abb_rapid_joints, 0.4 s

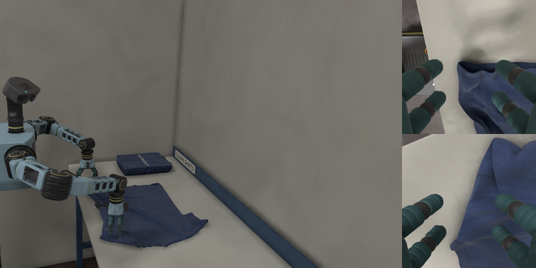R joints 98 67 -114 108 -92 74 147, 444 -315 881, 0 0 -100, 29 96 0, 49, tips 18 -32 131, 19 33 131, -19 33 131, -19 -33 131. L joints 71 72 -88 122 -103 80 48, 389 277 865, 0 0 -100, 100 -3 0, 50, tips 19 33 131, 19 -33 131, -19 -33 131, -19 33 131. Torso joints 692. Base. Camera 164 -1727 1750, 41 87 -27, 91 -40 9
T_ROB_R: MoveAbsJ [98.3,67.5,-113.6,107.6,-92.0,73.9,146.5], vmax, fine, tool0;
T_ROB_R: g_MoveTo 49.2;
T_ROB_R: Set_thumb [18.5,-32.4,130.7];
T_ROB_R: Set_index [18.6,33.0,131.0];
T_ROB_R: Set_middle [-18.6,32.7,130.8];
T_ROB_R: Set_ring [-18.6,-32.8,131.0];
T_ROB_L: MoveAbsJ [71.2,72.4,-87.6,121.5,-103.2,79.8,48.4], vmax, fine, tool0;
T_ROB_L: g_MoveTo 49.9;
T_ROB_L: Set_thumb [18.6,33.2,130.9];
T_ROB_L: Set_index [18.6,-33.0,131.0];
T_ROB_L: Set_middle [-18.6,-32.7,130.8];
T_ROB_L: Set_ring [-18.6,32.9,130.9];
Set_torso [692.2];
Set_base [0.0,0.0,0.0];

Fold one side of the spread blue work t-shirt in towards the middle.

T_ROB_R: MoveAbsJ [96.7,65.8,-113.9,104.9,-92.2,72.2,147.6], vmax, fine, tool0;
T_ROB_R: g_MoveTo 39.1;
T_ROB_R: Set_thumb [18.5,-27.4,130.7];
T_ROB_R: Set_index [18.6,28.0,131.0];
T_ROB_R: Set_middle [-18.6,27.7,130.8];
T_ROB_R: Set_ring [-18.6,-27.8,131.0];
T_ROB_L: MoveAbsJ [70.3,70.8,-88.1,122.0,-104.5,79.3,50.7], vmax, fine, tool0;
T_ROB_L: g_MoveTo 39.7;
T_ROB_L: Set_thumb [18.6,28.2,130.9];
T_ROB_L: Set_index [18.6,-28.0,131.0];
T_ROB_L: Set_middle [-18.6,-27.7,130.8];
T_ROB_L: Set_ring [-18.6,27.9,130.9];
Set_base [0.0,0.2,0.0];
